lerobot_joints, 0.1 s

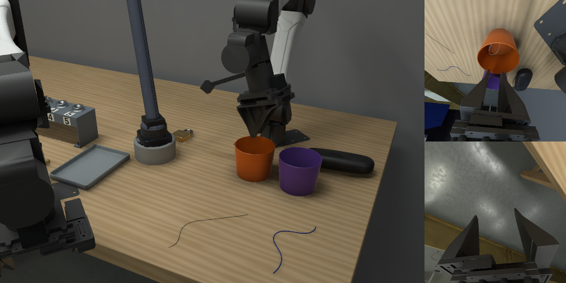R joints 0 23 77 79 88 1, 394 -294 919, 1 3 -100, 1 100 3, 75. L joints 52 -24 125 75 109 79, 179 172 911, 31 15 -94, -46 89 -1, 23. Camera 914 -289 1333, -80 39 -46, 43 90 0
{"right_j1.pos": 0.1, "right_j2.pos": 23.3, "right_j3.pos": 76.9, "right_j4.pos": 79.4, "right_j5.pos": 88.4, "right_j6.pos": 0.7, "right_grip.pos": 100, "left_j1.pos": 52.2, "left_j2.pos": -24.3, "left_j3.pos": 124.8, "left_j4.pos": 75.2, "left_j5.pos": 109.3, "left_j6.pos": 78.8, "left_grip.pos": 30}

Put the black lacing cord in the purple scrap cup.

{"right_j1.pos": 0.1, "right_j2.pos": 23.3, "right_j3.pos": 76.9, "right_j4.pos": 79.4, "right_j5.pos": 88.4, "right_j6.pos": 0.7, "right_grip.pos": 100, "left_j1.pos": 44.9, "left_j2.pos": -18.6, "left_j3.pos": 120.4, "left_j4.pos": 72.8, "left_j5.pos": 102.3, "left_j6.pos": 77.5, "left_grip.pos": 36}
